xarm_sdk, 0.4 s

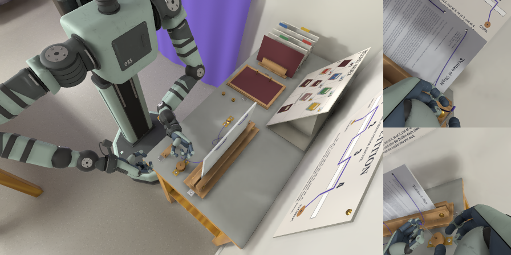R 370 -207 891, 8 93 -36, 94 -19 -27, 10, tips 15 23 90, 14 56 92, 6 37 62, -9 33 56. L 441 -123 848, 50 -87 0, -87 -50 3, 11, tips 14 -23 91, 15 -56 92, 6 -37 62, -8 -33 56. Base. Camera 678 -334 1620, -33 38 -86, 75 66 0
right.set_servo_cartesian([369.8, -207.2, 890.7, -143.2, -63.2, 45.0])
right.set_gripper_position(109)
right.move_thumb(14.5, 23.1, 90.5)
right.move_index(14.4, 55.5, 91.9)
right.move_middle(5.6, 36.6, 62.0)
right.move_ring(-8.5, 33.4, 55.6)
left.set_servo_cartesian([440.9, -122.9, 847.7, 94.1, -88.2, 25.9])
left.set_gripper_position(117)
left.move_thumb(14.3, -22.6, 90.7)
left.move_index(14.6, -55.9, 91.5)
left.move_middle(5.6, -36.7, 62.3)
left.move_ring(-8.4, -33.5, 55.8)
base.move(0.0, 0.0, 0.0)

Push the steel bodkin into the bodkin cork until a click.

right.set_servo_cartesian([369.9, -207.3, 890.6, -143.2, -63.2, 45.0])
right.set_gripper_position(110)
right.move_thumb(14.8, 22.6, 90.6)
right.move_index(14.4, 55.5, 91.8)
right.move_middle(5.6, 36.7, 61.7)
right.move_ring(-8.5, 33.4, 54.9)
left.set_servo_cartesian([446.5, -127.4, 847.3, 94.2, -88.2, 25.7])
left.set_gripper_position(116)
left.move_thumb(14.4, -21.9, 91.4)
left.move_index(13.9, -55.5, 91.2)
left.move_middle(5.6, -36.7, 62.4)
left.move_ring(-8.4, -33.5, 55.9)
